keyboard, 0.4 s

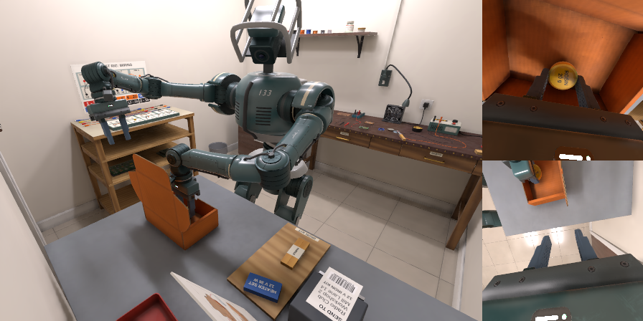R -407 280 742, 20 96 -17, -64 0 -77, 44. L -192 513 662, 0 100 0, -77 0 64, 48. Base. Camera 551, 0 44 90, 100 0 0

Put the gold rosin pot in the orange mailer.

L> d1 f17 z15
